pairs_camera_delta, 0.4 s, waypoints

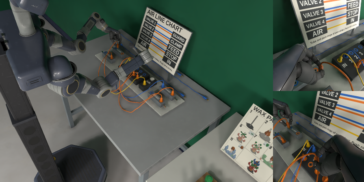R -16 -187 1590, -52 40 75, 46 -61 64, 2, tips 15 36 123, 16 60 124, 6 46 62, -10 44 55, -22 43 50. L -137 -334 1758, 22 96 19, -92 27 -28, 2, tips 16 -35 123, 16 -60 125, 7 -45 62, -10 -43 56, -22 -42 51. Base. Camera 1980, 1 -72 -70

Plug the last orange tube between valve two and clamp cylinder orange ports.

R: position x=+0 y=+0 z=-1 grip=-2 thumb thumb_x=+2 thumb_y=+15 thumb_z=-5 index index_x=+3 index_y=-15 index_z=-6 middle middle_x=+0 middle_y=+0 middle_z=+1 ring ring_x=-1 ring_y=+0 ring_z=+0 little little_x=+0 little_y=+0 little_z=+1 | L: position x=-1 y=+0 z=-2 rotation rx=+0.1 ry=-0.2 rz=+0.1 grip=-2 thumb thumb_x=+1 thumb_y=-13 thumb_z=-4 index index_x=+2 index_y=+15 index_z=-5 middle middle_x=+0 middle_y=+0 middle_z=+1 ring ring_x=+0 ring_y=+0 ring_z=+0 little little_x=+1 little_y=+1 little_z=+1 | base forward=+0 left=+0 turn_left=+0.0
